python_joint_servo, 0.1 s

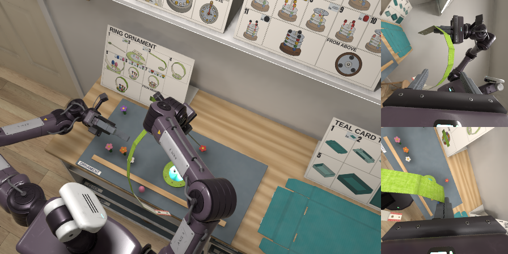R joints 146 11 -124 94 -60 36 -79, 529 -33 1192, 29 1 -96, 91 -32 28, 1. L joints 78 76 -104 106 31 72 -19, 426 160 1157, -15 -97 19, -33 23 92, 80. Torso joints 755. Base. Camera -43 -370 2398, 43 23 -87, 46 -89 -1
right.servo_j([2.543, 0.187, -2.171, 1.649, -1.052, 0.623, -1.386])
right.gripper.move(0.001)
left.servo_j([1.356, 1.334, -1.818, 1.843, 0.534, 1.249, -0.324])
left.gripper.move(0.080)
torso.move(0.755)
base.move(0.000, 0.000, 0.000)

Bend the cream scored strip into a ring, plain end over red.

right.servo_j([2.497, 0.177, -2.180, 1.621, -1.105, 0.642, -1.273])
right.gripper.move(0.000)
left.servo_j([1.642, 1.425, -1.957, 1.872, 0.059, 1.248, -0.561])
